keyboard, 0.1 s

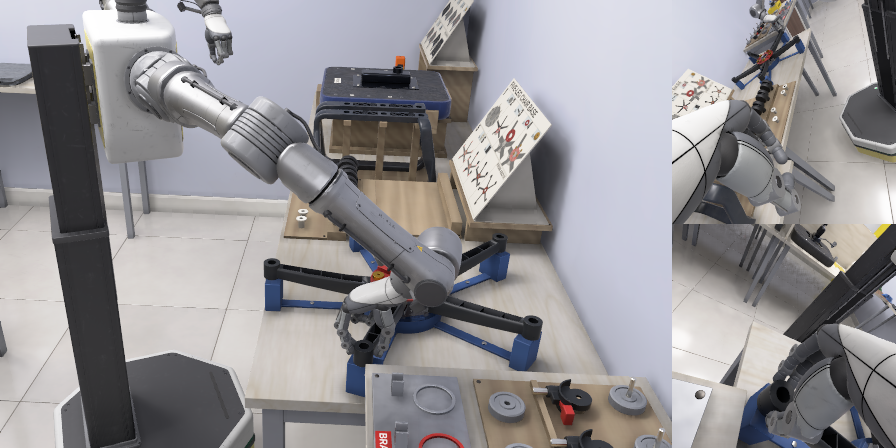R 76 736 952, 0 100 0, -94 0 33, 31, tips 14 25 134, 25 72 136, 7 72 135, -11 43 71. L -361 527 2118, 0 100 0, -54 0 84, 4, tips 17 -36 122, 19 -66 124, 7 -47 80, -11 -43 71. Base. Camera 1620, 2 46 89, 100 -4 0

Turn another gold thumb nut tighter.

R> x13 thumb 1 15 -3 index -1 -7 -2 middle 0 -8 -2 ring 0 0 -1 L> x1
